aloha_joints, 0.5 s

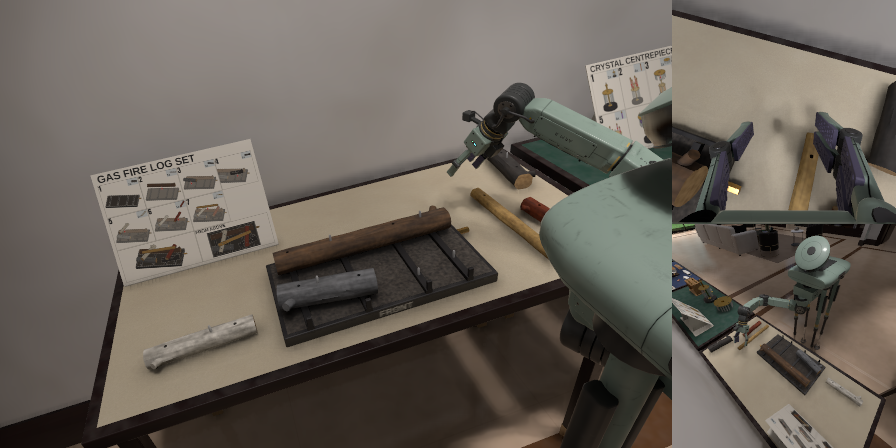R joints 64 94 -69 95 -92 78 15, 841 -114 135, 52 17 -84, 31 -95 0, 76. Torso joints 603. Base. Camera -91 456 711, 81 -17 -57, -28 -95 -12
[1.119, 1.640, -1.201, 1.663, -1.612, 1.369, 0.253, 0.64, 0.603, 0.000, 0.000, 0.000]

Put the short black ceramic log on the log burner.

[1.116, 1.640, -1.203, 1.662, -1.613, 1.368, 0.254, 0.64, 0.603, -0.043, -0.043, 0.002]
